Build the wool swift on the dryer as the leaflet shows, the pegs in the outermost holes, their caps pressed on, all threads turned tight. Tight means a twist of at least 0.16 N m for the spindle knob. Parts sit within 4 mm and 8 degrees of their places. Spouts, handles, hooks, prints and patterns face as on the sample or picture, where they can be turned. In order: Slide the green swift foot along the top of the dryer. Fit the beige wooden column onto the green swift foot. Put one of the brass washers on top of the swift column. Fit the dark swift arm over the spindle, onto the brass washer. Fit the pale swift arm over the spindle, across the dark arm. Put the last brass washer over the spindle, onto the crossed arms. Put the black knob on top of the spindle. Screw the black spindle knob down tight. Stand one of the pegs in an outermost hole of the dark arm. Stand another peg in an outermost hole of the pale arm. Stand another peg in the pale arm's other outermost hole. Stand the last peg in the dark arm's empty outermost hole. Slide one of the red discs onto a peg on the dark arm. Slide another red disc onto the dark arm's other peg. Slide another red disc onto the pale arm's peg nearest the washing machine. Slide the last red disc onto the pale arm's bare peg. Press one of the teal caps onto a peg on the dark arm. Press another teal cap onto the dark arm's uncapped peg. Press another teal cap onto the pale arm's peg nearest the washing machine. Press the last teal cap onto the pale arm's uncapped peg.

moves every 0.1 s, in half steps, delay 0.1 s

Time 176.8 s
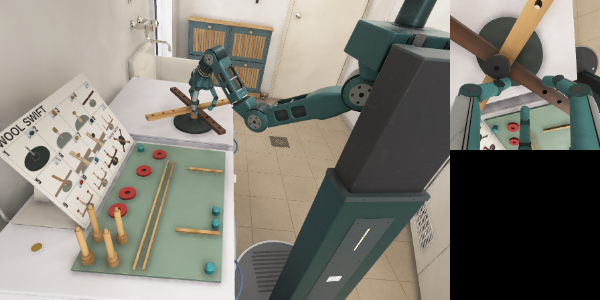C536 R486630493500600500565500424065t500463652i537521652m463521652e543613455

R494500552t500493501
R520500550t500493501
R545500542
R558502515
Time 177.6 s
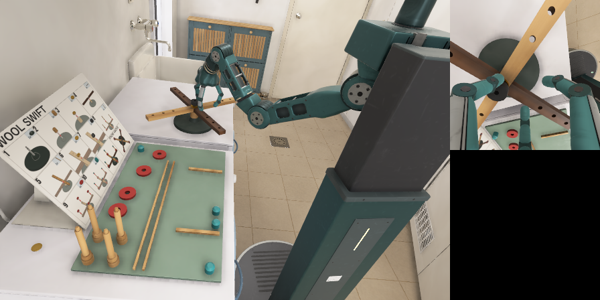C536 R493630502500600500565500424072t500452653i537521652m463521652e547614460

R462500524t500502500i499500500m501499500
R450502511t500504500i494497500m506497500
R443498501t500509500i491495500m509495500
R458498499t500506499i493496498m507496498
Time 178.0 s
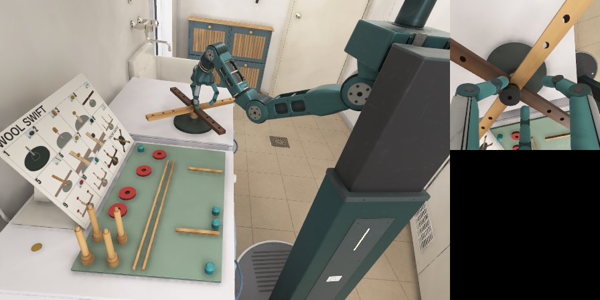C536 R486630507501600500566500425065t500459652i536521652m465520652e544608462

R480498499t500500501i499500500m501500500
Rt500502500i498499500m502499500
Rt500510498i488493497m512493497
Rt500501500i501500501m500500501
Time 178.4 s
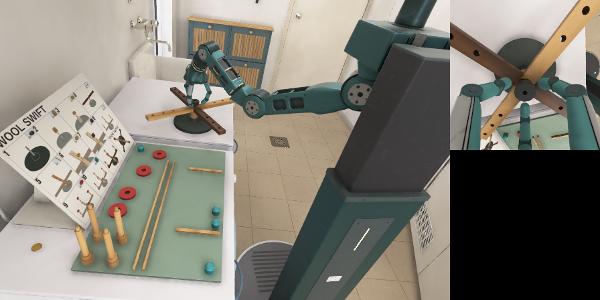C536 R481630506500600500566500425053t500464653i530517652m470517652e541605461

Rt500503500i497498500m503498500
R499500499500498500500t500501501i501500502m499500502
R499500501500494500500t500504501i497498501m503498501
R500500503499490501500t500504501i497498501m503498501
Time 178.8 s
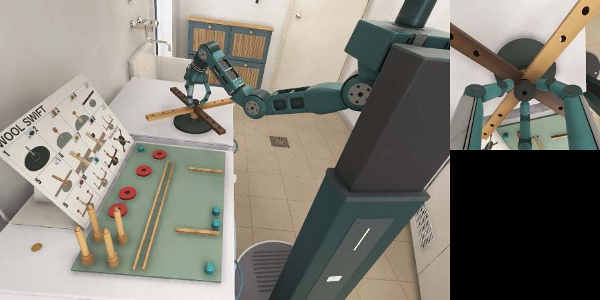C536 R481630506500600500566500425042t500470652i525515652m475514652e541605461

Rt500505500i496497500m504497500
Rt500506500i495497500m505497500
Rt500506500i499499500m505497500
R500502500500506500500t500502499i496498499m503498499
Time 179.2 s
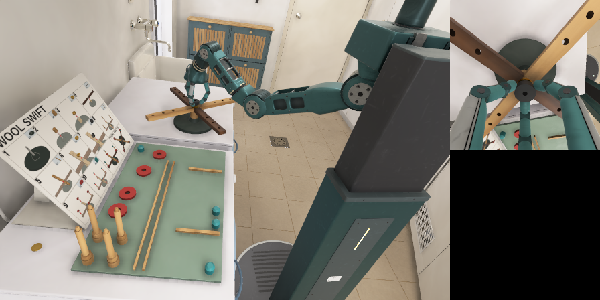C536 R481630507500600500569500428034t500475653i522513653m479512653e541605462

R500502500500522500500t500508496i489493495m510494495
R500502500500546500500t500512494i483490492m515491492
R500502500499574499500t500511495i485492493m514492493
R500500500499594499500
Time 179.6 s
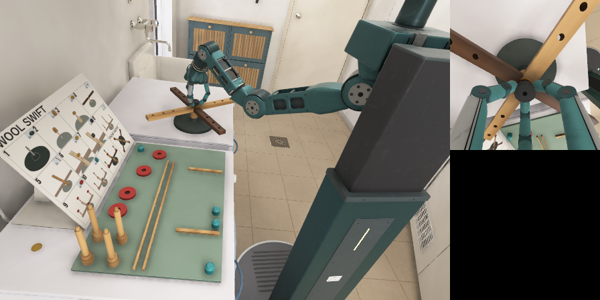C536 R481630507499600500557500418031t500476652i521512653m480512653e540604461

R500500500501604499500
R501500499501600499500
R501500499501586499500t500512495i485491492m515492492
R501500499500570500500t500513495m515491492
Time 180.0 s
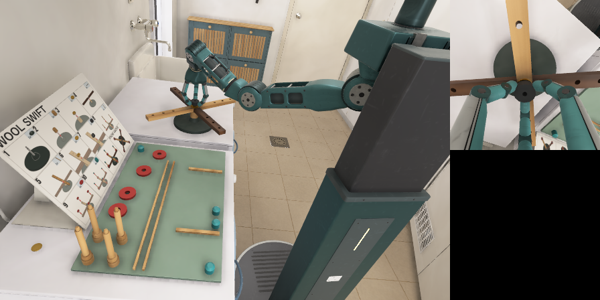C536 R481631507500600500492500400031t500476652i521512652m480511652e534594459

R501500499500562500500t500515494i482490491m518490491
R501500499500542500500t500516493i482489490m518489490
hold
hold
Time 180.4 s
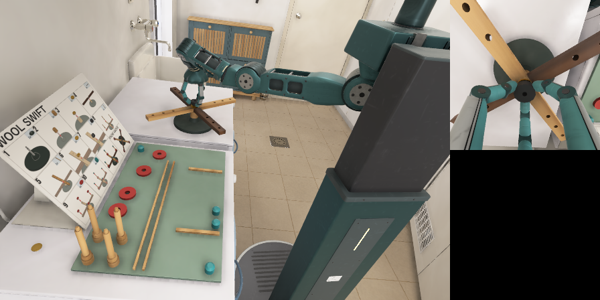C536 R481631507500600500451500413030t500476652i520512652m480511652e530579460

hold
R501498499t500509497i489493495m511493495
R501496499t500502499i498499499m502499499
Rt500499500i501500500m499500500
Rt500499500i501501500m499501500
R501498499499500501500t500498500i501501500m499501500
